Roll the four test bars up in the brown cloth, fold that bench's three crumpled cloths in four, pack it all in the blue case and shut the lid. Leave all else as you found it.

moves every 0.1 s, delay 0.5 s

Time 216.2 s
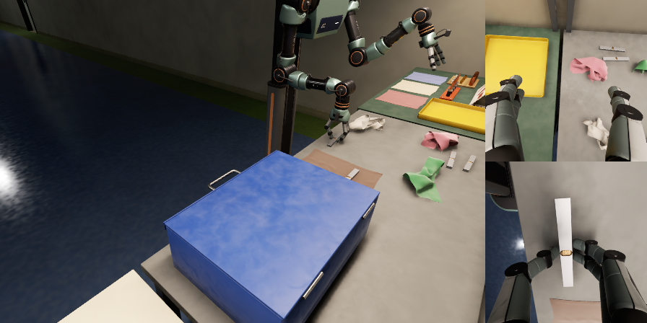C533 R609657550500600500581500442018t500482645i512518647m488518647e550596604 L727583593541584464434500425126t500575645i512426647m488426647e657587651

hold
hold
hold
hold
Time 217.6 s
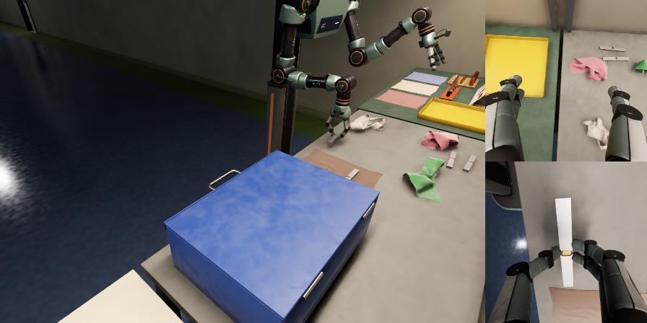C533 R608651545501600499581498441014t500484644i512516646m488516646e547597598 L727583593541584464434500425126t500575645i512426647m488426647e657587651

R492496457497502497500
R492496457497502497500
R492496458496502496500
R491496458496502496500
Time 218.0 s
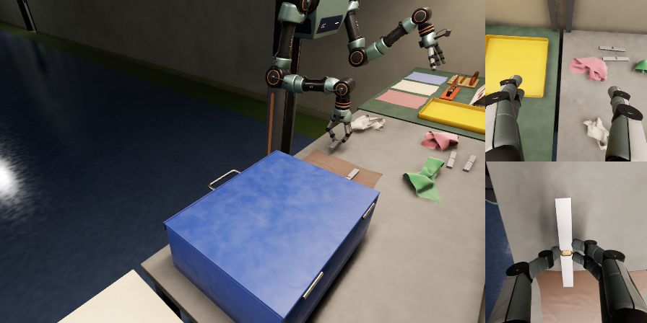C533 R605650527507600495579492439014t500484644i512516646m488516646e539595580 L726583593541584464434500425126t500575645i512426647m488426647e657587651

R492496459497502496500
R492496460497502496500
R492496459496502496500
R492497462496502497500
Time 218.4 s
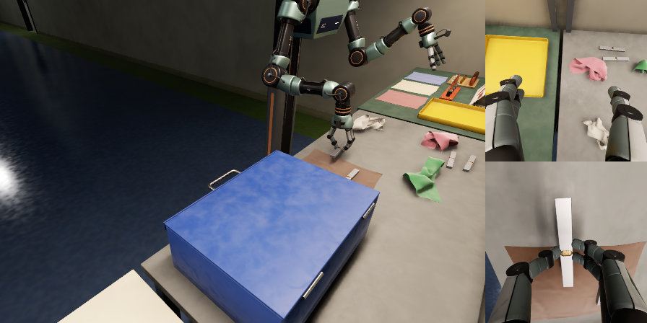C533 R602649509511599491577486437014t500484644i512516646m488516646e534590565 L727583593541584464434500425126t500575645i512426647m488426647e657587651

R493500468497502497500
R493503473
R494505479498500498500
R495506484498500498500
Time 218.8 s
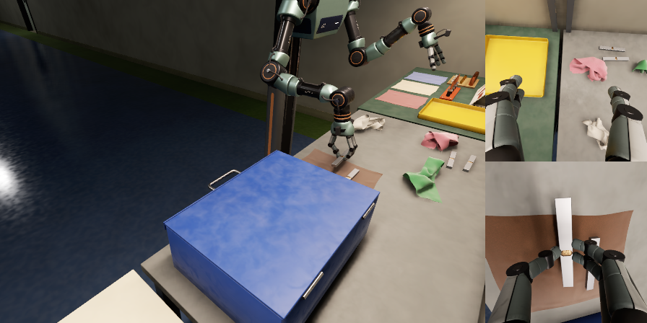C533 R599648491517598486574479436014t500484644i512516646m488516646e533584555 L726583593541584464434500425126t500575645i512426647m488426647e657587651

R497503491498500499500
hold
R500497501
hold
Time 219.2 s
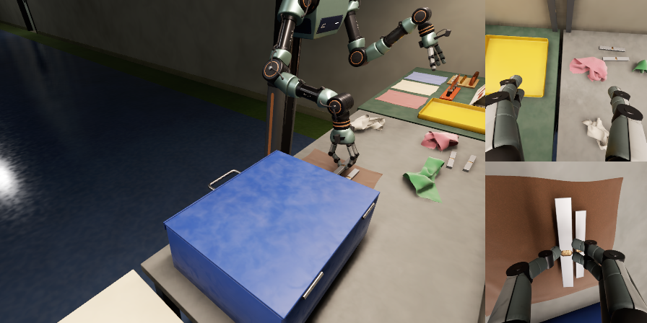C533 R596650478520597484572474435014t500484644i512516646m488516646e535582549 L726583593541584464434500425126t500575645i512426647m488426647e657587651

hold
hold
hold
hold
R501497502
